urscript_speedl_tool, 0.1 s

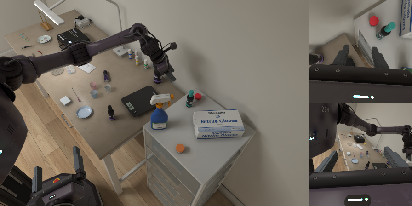R -266 566 257, -33 7 94, 88 -33 33, 110. L 91 762 810, 54 84 4, 8 0 -100, 54. Camera 1038, 0 77 63, 100 0 0

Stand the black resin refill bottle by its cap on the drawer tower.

speedl(in_tool([0.000, 0.000, 0.000, 0.00, 0.00, 0.00]), a=5) # right
rq_move(0) # right
speedl(in_tool([-0.095, -0.202, -0.026, 0.27, -0.04, -0.45]), a=5) # left
rq_move(130) # left
